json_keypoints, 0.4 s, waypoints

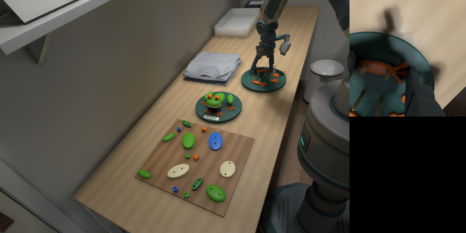R 317 -479 33, -13 -3 -99, -96 -23 14, 82. Base. Camera 302 673 748, 38 -65 -66, -92 -35 -18
{"arm": {"points": [332.6, -475.5, 151.5, 365.6, -467.6, 25.6, 267.5, -490.6, 39.6]}, "base": [0.0, 0.0, 0.000]}

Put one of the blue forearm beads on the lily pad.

{"arm": {"points": [332.7, -474.1, 211.8, 365.8, -467.7, 85.9, 267.5, -489.0, 99.9]}, "base": [0.0, -0.2, 0.000]}
